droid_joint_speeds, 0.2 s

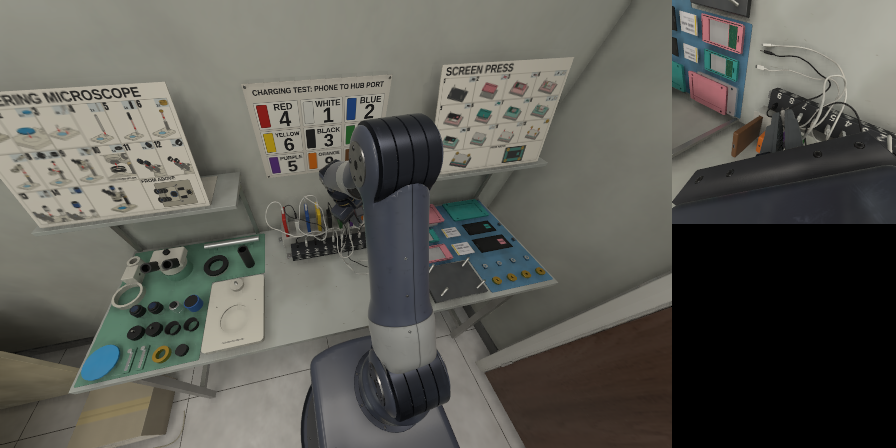R joints -4 36 87 -25 60 -15, 515 -46 188, 1 -37 -93, -54 78 -31, 6. Torso joints 538. Base. Head -12 48. Camera 18 137 762, 65 -14 -74, -21 -98 0

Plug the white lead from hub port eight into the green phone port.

[0.09, -0.08, -0.23, 0.44, -0.20, 0.22, 1.00, 0.000, 0.000, 0.000, 0.00, 0.00, 0.00]
